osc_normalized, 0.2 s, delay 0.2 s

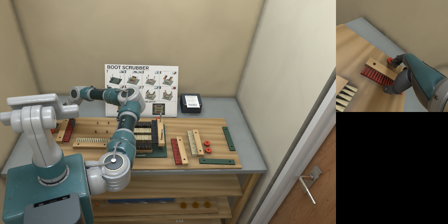R 630 -8 64, 0 0 -100, 30 95 0, 68, tips 15 5 124, 24 88 126, 6 88 125, -10 40 66, -22 39 59. Base. Camera -437 -106 996, 70 -32 -64, -36 -93 7

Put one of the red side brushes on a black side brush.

[-0.001, 0.003, -0.052, 0.000, 0.000, 0.000, -0.42, 0.000, 0.000, 0.000, 0.000, 0.000, 0.000, 0.000, 0.000, 0.000, 0.000, 0.000, 0.000, 0.000, 0.000, 0.000, 0.000, 0.000, 0.000]
